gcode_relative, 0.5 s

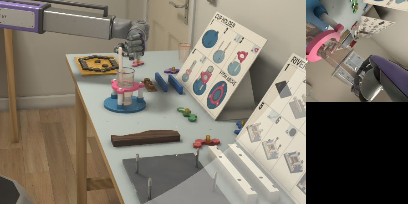R 695 -305 189, -69 -72 -2, 72 -69 0, 0, tips 17 37 104, 19 58 104, 7 33 70, -8 29 64, -17 31 56. Base. Camera 817 -1889 659, 0 93 -37, 100 2 4

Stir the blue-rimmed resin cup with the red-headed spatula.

G91 G1 X26.3 Y34.9 Z-0.4
